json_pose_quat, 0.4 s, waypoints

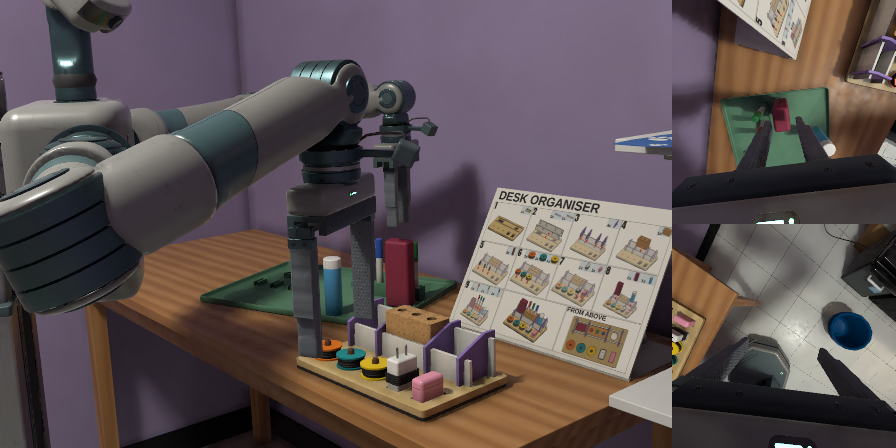R 349 -480 972, 0 0 -100, -63 -78 0, 128. L 665 322 921, 0 -1 -100, -68 -73 1, 44. Base. Camera 158 -1353 1269, 21 96 -20, 97 -22 -4
{"right": {"position": [0.349, -0.480, 0.972], "rotation": [0.000, -0.943, 0.333, -0.002], "gripper": 0.128}, "left": {"position": [0.665, 0.322, 0.921], "rotation": [0.004, 0.930, -0.368, 0.002], "gripper": 0.044}, "base": [0.000, 0.000, 0.000]}

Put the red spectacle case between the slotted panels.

{"left": {"position": [0.667, 0.330, 0.903], "rotation": [0.000, 0.928, -0.373, 0.002]}}
